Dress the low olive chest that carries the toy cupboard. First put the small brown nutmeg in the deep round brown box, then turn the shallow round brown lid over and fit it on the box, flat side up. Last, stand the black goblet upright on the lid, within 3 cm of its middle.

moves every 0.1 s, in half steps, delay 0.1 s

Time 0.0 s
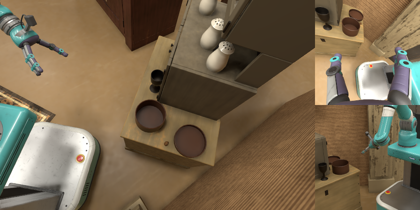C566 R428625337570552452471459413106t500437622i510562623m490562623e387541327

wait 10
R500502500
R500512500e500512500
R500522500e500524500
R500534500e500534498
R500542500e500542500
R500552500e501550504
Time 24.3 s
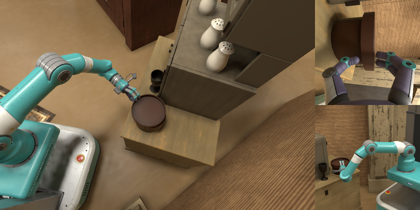C566 R500683330574509433506400494031t500477608i510522609m490522610e430629332

R500500500
R500500500495500497500
hold
hold
R502496498
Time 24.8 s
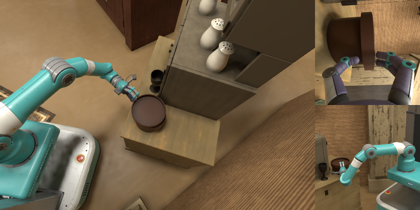C566 R500683330574500432500400500031t500477608i510522609m490522610e430635333

R504496497
R502496498
hold
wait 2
Rt500506500i500495500m500494499
hold
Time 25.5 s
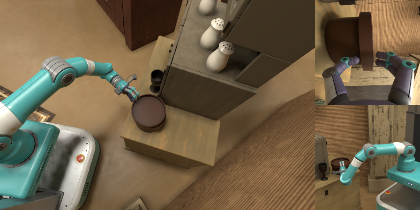C566 R500683330574500432500400500030t500477608i510522609m490522610e431635333

hold
Rt500503500i500495500m500495500
Rt500497500i500495500m500495500
Ri500495500m500501500
Rt500502498i500499499m500498499
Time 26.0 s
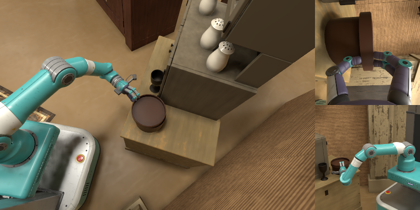C566 R500683330574500432500400500020t500482609i510516609m490516609e431635333

Rt500510495i500494496m500493496
Rt500515491i500489493m500488493
Rt500515491i500488493m500487493
Rt500515492i500487494m500486494
hold
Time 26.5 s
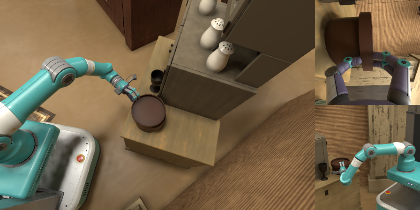C566 R500683330574500432500400500017t500483607i510514608m490514608e431635333

Rm500487494
Rt500516491m500487493
hold
hold
hold
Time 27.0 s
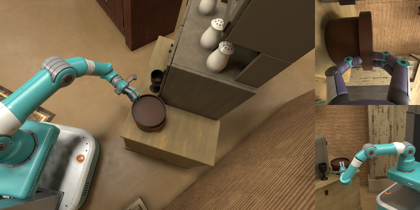C566 R500683330574500432500400500016t500483608i510514609m490514609e431635333

hold
hold
hold
hold
hold
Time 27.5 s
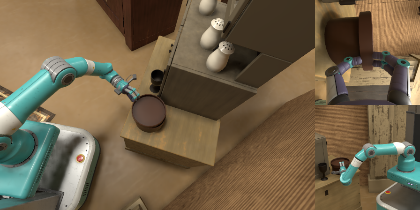C566 R500683330574500432500400500016t500483608i510514609m490514609e431635333

hold
hold
hold
hold
hold
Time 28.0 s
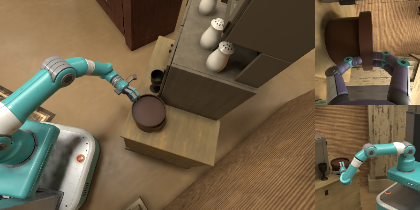C566 R500683330574500432500400500016t500483608i510514609m490514609e431635333

hold
hold
hold
hold
hold
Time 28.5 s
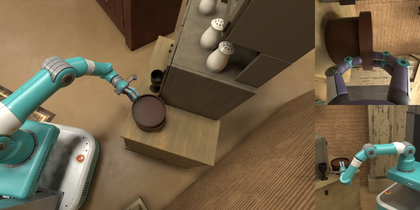C566 R500683330574500432500400500016t500483608i510514609m490514609e431635333

R500488500495500505500
R502476500489500510500
R502462500477500520500
R500454500464500532500
R500446500450500546500
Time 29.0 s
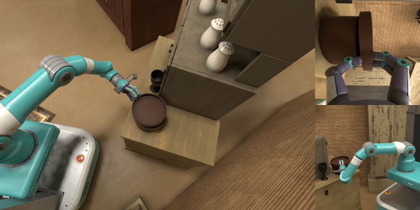C566 R501677330574500432510401511016t500483608i510514609m490514609e430629332

R500446498439500555500
R502448498434500560500
R502452500434500560500
R502460500434500560500
R502468498434500560500
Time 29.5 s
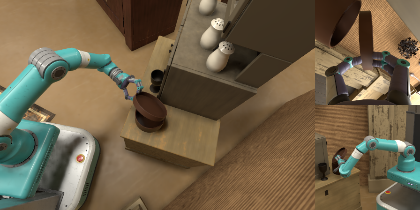C566 R501665330574501432549431553016t500483608i510514609m490514609e429620330

R502476498434500560500
R500484500434498560500
R500494500434498560500
R500504500434498560500
R502514500434498560500
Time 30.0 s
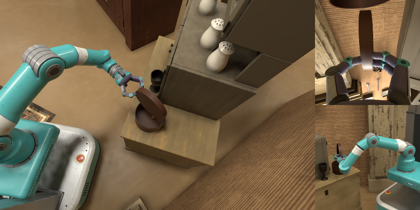C566 R501660329574502432568502574016t500483608i510514608m490514609e428616329

R502522498434498560500
R502530498434498560500
R502538498434498560500
R500544500434498560500
R500550500434498560500t500516489i500488495
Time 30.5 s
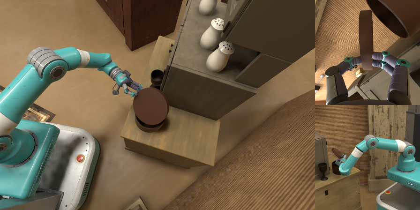C566 R501666329574502432545573552016t500483608i510514608m490514609e429620329

R500550500439498555500
R502546498447498550500
R502534498459498538500
R500524500473498524500
R500512500488500512500
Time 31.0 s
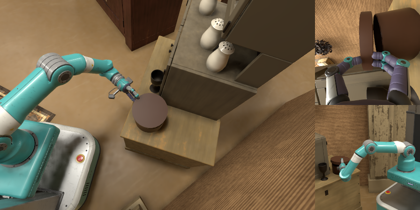C566 R501678329573503432501600506016t500483608i510514609m490514609e431630331

hold
R500500500498500500500
hold
hold
R502510500495500493500
